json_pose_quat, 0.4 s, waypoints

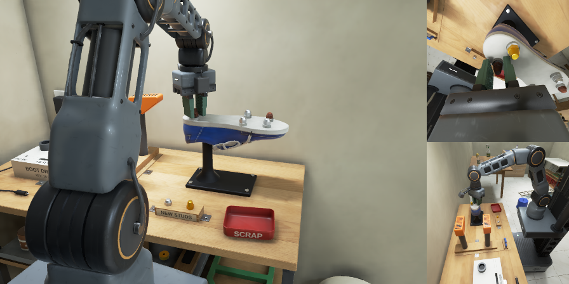R 525 83 952, -1 0 -100, 82 -58 -1, 23. Base. Camera -197 -277 1203, 85 36 -39, 39 -92 -1
{"arm": {"position": [0.525, 0.083, 0.952], "rotation": [0.001, -0.888, -0.461, 0.006], "gripper": 0.023}, "base": [0.000, 0.000, 0.000]}

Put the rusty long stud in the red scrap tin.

{"arm": {"rotation": [0.002, -0.940, -0.341, 0.006]}}
